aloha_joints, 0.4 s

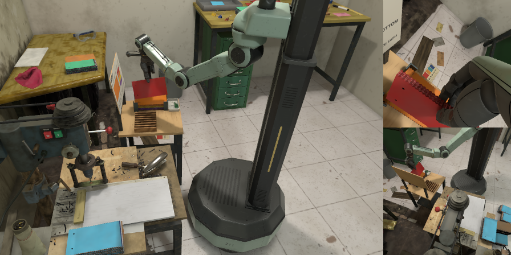R joints 28 48 67 -17 -106 35, 658 -340 698, -24 28 -93, 29 -89 -35, 8, tips 20 42 149, 30 69 150, 9 69 149, -14 52 67. Torso joints 379. Base. Camera 60 1142 1561, 16 -77 -62, -97 -23 3
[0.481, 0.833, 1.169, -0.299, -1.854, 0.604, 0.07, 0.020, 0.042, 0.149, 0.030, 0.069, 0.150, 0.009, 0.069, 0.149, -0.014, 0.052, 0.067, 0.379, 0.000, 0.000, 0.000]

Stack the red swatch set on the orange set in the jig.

[0.494, 0.819, 1.142, -0.255, -1.816, 0.617, 0.00, 0.021, 0.062, 0.142, 0.029, 0.060, 0.146, 0.007, 0.057, 0.143, -0.014, 0.051, 0.067, 0.379, 0.000, 0.000, -0.001]
